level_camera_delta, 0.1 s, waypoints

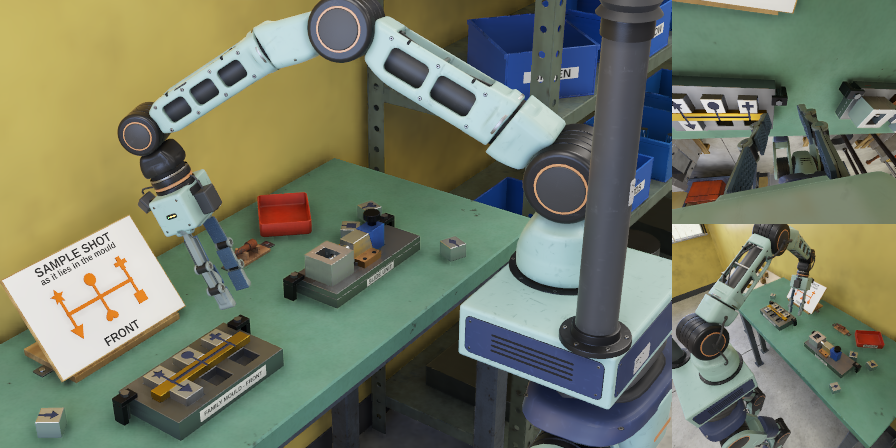R -188 887 1449, 40 91 -14, 31 1 95, 49. Base. Camera 987, -1 47 88, 100 3 0

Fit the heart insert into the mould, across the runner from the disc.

R522500556500485500500 B500500500
